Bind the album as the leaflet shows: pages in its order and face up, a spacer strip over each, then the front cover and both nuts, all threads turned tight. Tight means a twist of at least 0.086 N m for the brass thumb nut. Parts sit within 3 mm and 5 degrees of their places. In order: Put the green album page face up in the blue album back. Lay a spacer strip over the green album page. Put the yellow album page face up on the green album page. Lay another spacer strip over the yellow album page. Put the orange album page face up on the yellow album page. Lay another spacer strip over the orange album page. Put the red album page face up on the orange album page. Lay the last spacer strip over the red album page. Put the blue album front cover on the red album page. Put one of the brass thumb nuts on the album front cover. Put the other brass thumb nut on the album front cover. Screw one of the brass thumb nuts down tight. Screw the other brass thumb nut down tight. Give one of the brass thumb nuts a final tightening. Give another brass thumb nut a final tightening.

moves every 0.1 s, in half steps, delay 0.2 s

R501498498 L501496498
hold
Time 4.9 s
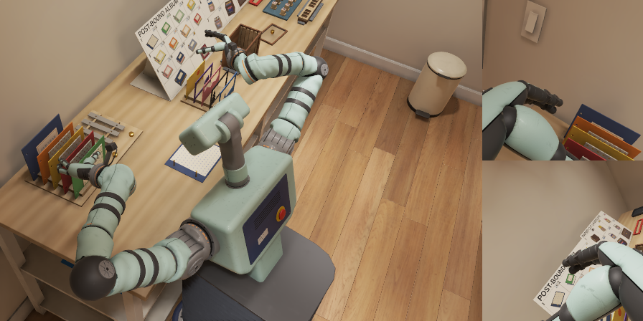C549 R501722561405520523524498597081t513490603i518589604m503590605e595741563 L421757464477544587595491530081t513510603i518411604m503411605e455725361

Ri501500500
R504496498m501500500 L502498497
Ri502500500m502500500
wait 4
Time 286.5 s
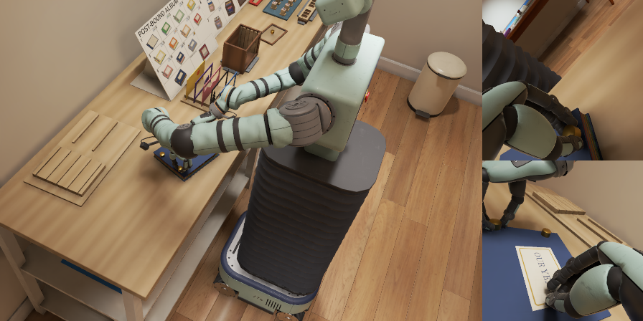C549 R501815541489591461401485494001t513532604i520546606m505546605e592775599 L489815508501600500418500557009t514472605i521451605m505451605e495731470

L502496501499602502500
L502498501499602502500e497470528
L502496501499582502500t499491498i499504499m500503499
L502496501499546502500t501500500i500501500m500501500
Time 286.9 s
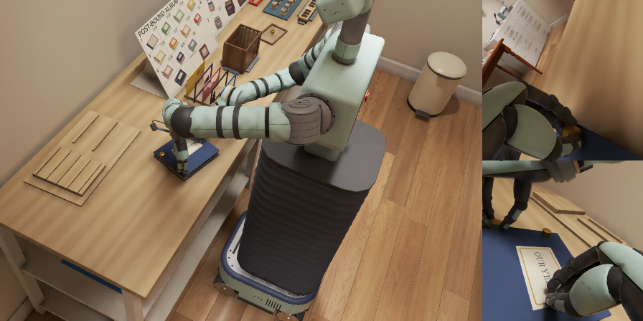C549 R501815541489591461401485494002t513532604i520546606m505547605e592775599 L489815508500600500472500596009t513472604i521451605m505451605e494726477

L502498501502496501500t500501500i500499500m500499500
L500498503502442501500t500502500i500499500m500499500
L499498502500410500500t500502500i500498500m500498500
L500498500500400500500t500503500i499498499m500498499
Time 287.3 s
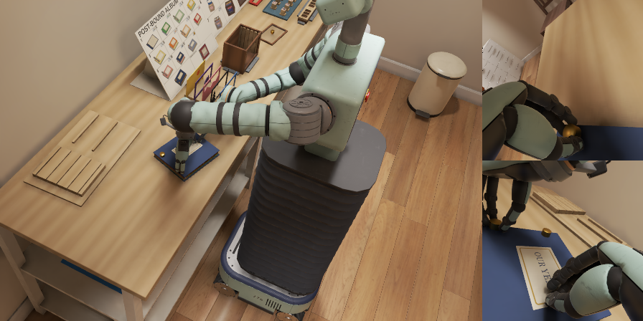C549 R501815541489591461401485494002t513532604i520546606m505547605e592775599 L489815508500600500489500599012t514474605i521449606m505449606e494723479

L500498500500400500500t500504500i499495499m500494499
L498500499500400500500t499503500
L500500497502400501500m500496500
L500500497502400501500i500499500m500499500
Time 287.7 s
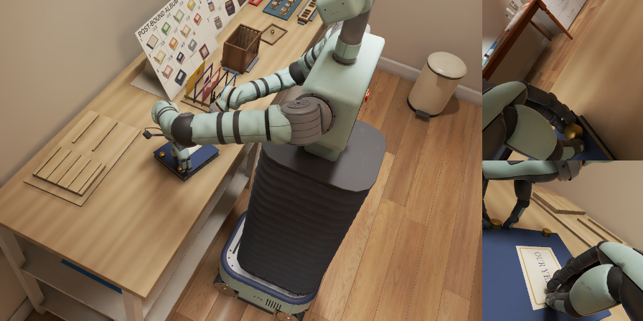C549 R501815541489591461401485494002t513532604i520546606m505547605e592775599 L489815509500600499423500564019t514477605i520445605m505445605e495730473

L498498499503400500500e519538419
Rm499510505 L500498500503400500500
L500500497500400500500
L500500497500400500500
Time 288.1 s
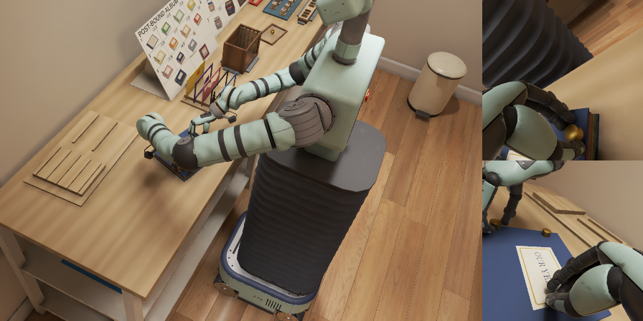C549 R501815541489591461401485494002t513532604i520546606m505547605e592775599 L489815508500600499400500492023t513478605i520443605m505443605e497737458

Rm500510505 L500498500502400501500
L500498500503400502500
L500500500503400502500t500494500i500504500m500504500
L502498501502398501500e558526434
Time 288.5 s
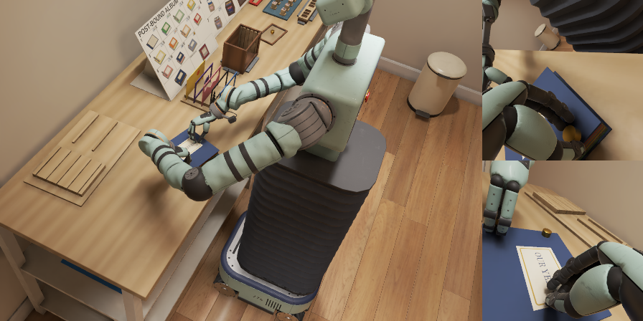C549 R501815541489591461401485494002t513532604i520546606m505547605e592775599 L489815508501600499434499425023t513478605i520443605m505443605e505744439

L500496503502420501500t500494500i500504500m500504500
L500496503503456502500t500495500i500504500m500505500
L502498504503482502500t500500499i500504500
Rm501510505 Li500504500m500502500
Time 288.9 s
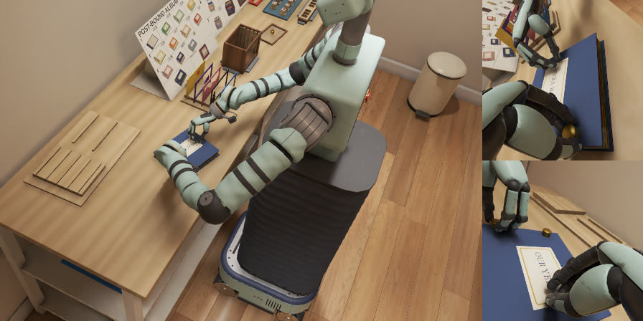C549 R501815541489591461401485494002t513532604i520546606m505547605e592775599 L489815508501600499494499400014t513474605i520447605m505447605e516748425

Lt500500499i500505500m500499500
Li500505500
Lt501496499i499501499m500502499
Lt501490497i499502498m500505498
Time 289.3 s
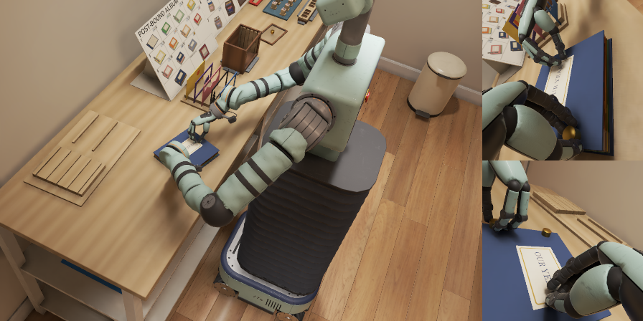C549 R501815541489591461401485494002t513532604i520546606m506547605e592775599 L489815508500600501498501400013t512475605i521451606m505448605e518749424

Lt502485496i498504498m500508498
L500498500t501487496m500506498
Rm500510505 Lt501489497
hold
hold
